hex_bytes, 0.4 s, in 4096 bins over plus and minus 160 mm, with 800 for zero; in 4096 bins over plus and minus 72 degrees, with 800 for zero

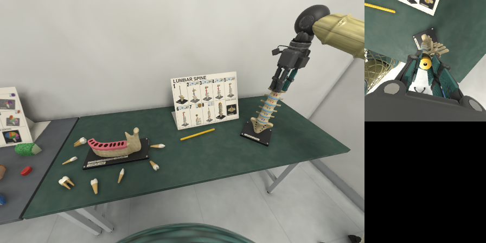R 430 272 565, 0 100 0, 95 0 32, 24. Base. Head -6 40. Camera 581, 0 65 76, 100 0 0

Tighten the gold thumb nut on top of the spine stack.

80D80080E8007F4CD3FFF800800800800800
